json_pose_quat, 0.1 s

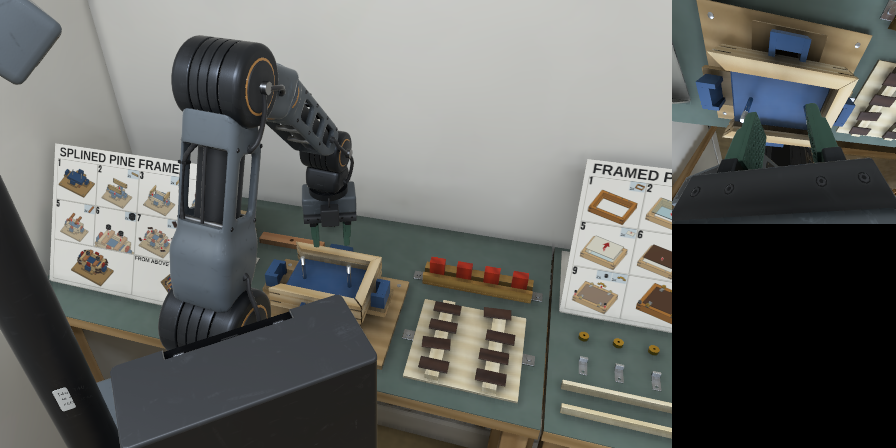R 308 -259 173, 0 0 -100, -34 -94 0, 45. Base. Camera -520 39 882, 74 -28 -61, -38 -92 -4
{"arm": {"position": [0.308, -0.259, 0.173], "rotation": [0.000, 0.985, -0.174, -0.001], "gripper": 0.045}, "base": [0.000, 0.000, 0.000]}

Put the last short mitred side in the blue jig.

{"arm": {"position": [0.365, -0.239, 0.159], "rotation": [0.001, 0.997, -0.080, -0.001]}}
